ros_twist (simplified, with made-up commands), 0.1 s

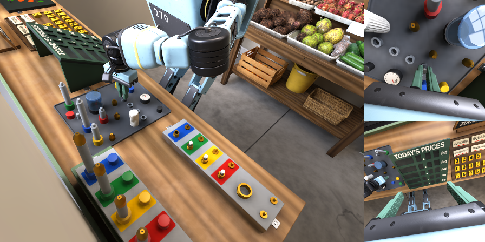R 438 -193 374, 0 0 -100, 0 -100 0, 110. L 435 126 33, 0 0 -100, 30 -95 0, 11. Base. Camera 739 676 575, -53 -43 -73, -72 68 12

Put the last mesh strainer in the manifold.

right_twist: {linear: {x: 0.000, y: 0.000, z: 0.000}, angular: {x: 0.00, y: 0.00, z: 0.00}}
right_gripper: {position: 0.110}
left_twist: {linear: {x: 0.003, y: 0.002, z: 0.057}, angular: {x: 0.00, y: 0.00, z: 0.00}}
left_gripper: {position: 0.008}
cmd_vel: {linear: {x: 0.000, y: 0.000}, angular: {z: 0.00}}
